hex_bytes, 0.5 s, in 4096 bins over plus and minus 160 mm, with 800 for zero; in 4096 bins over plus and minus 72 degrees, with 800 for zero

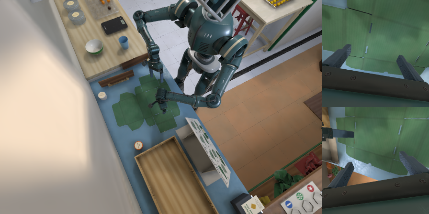R -35 974 624, 7 86 -50, -64 42 64, 110. L -5 1029 427, -3 100 6, -37 -6 92, 110. Base. Camera 1129, 0 93 37, 100 0 0

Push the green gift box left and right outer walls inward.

5509608636386F8975000800800800800800800000800800800
